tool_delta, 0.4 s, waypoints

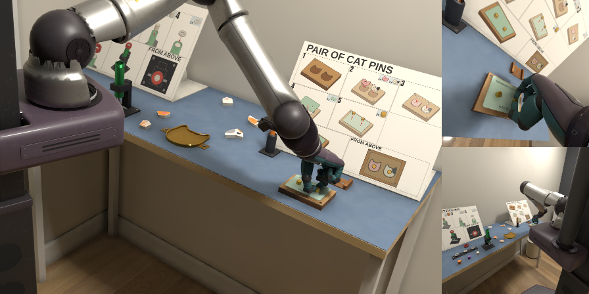R 299 656 1063, 14 98 -12, 75 -3 67, 1, tips 18 34 106, 19 57 108, 7 45 63, -10 43 56, -22 42 50. Base. Camera 675, 5 47 88, 99 -11 0

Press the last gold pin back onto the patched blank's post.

R502499509500500500499t503520488i504480486m500500500r500500500l500500500 B500500500
